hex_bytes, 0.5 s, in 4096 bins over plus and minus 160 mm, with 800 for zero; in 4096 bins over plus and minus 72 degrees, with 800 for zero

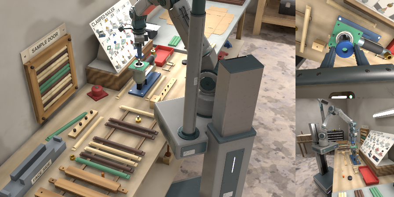R -48 945 1671, 1 100 0, -8 0 100, 43. Base. Camera 1179, 0 59 81, 100 1 0

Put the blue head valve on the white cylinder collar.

8347FB85F7FF8037F6A9F800800800
